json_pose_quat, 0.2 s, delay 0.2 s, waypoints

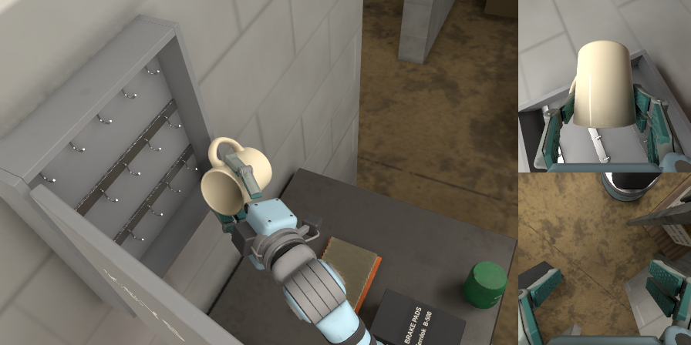R 553 -211 1004, 0 0 -100, 0 100 0, 120. L 465 651 1385, 96 26 -13, -21 35 -91, 77. Camera 8 651 1951, 63 -7 -77, -27 -95 -14
{"right": {"position": [0.553, -0.211, 1.004], "rotation": [0.001, 0.000, -1.000, 0.000], "gripper": 0.120}, "left": {"position": [0.465, 0.651, 1.385], "rotation": [0.595, -0.492, 0.566, -0.287], "gripper": 0.077}}

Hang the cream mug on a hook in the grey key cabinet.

{"right": {"position": [0.553, -0.212, 1.004]}, "left": {"position": [0.447, 0.678, 1.405], "rotation": [0.603, -0.545, 0.503, -0.294], "gripper": 0.068}}
